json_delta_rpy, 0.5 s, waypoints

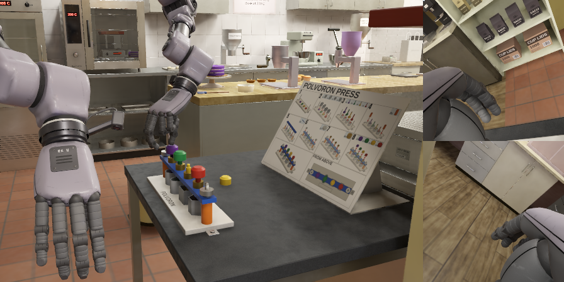R 620 60 123, 0 0 -100, 100 0 0, 96, tips 15 -12 123, 26 105 124, 5 106 125, -16 106 122, -40 102 103. L 168 286 134, 2 -3 -100, -42 91 -3, 41, tips 15 -20 124, 23 -76 126, 5 -76 126, -11 -40 66, -27 -38 59. Base. Camera 1144 37 397, -90 35 -25, 37 93 0

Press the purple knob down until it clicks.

{"right": {"position": {"x": -0.5, "y": -1.5, "z": 0.2}, "rotation": {"roll": -0.1, "pitch": 0.1, "yaw": 0.0}}, "left": {"position": {"x": 1.3, "y": -0.6, "z": 6.6}, "rotation": {"roll": -1.7, "pitch": -0.6, "yaw": 0.0}, "grip": 0.47, "thumb": {"thumb_x": -0.1, "thumb_y": 4.2, "thumb_z": 0.6}, "index": {"index_x": 0.2, "index_y": -0.5, "index_z": -0.1}, "middle": {"middle_x": 0.0, "middle_y": 0.1, "middle_z": 0.0}, "ring": {"ring_x": -0.2, "ring_y": 0.0, "ring_z": 0.1}, "little": {"little_x": -0.4, "little_y": -0.3, "little_z": -0.5}}, "base": {"forward": 0.0, "left": 0.1, "turn_left": 0.0}}
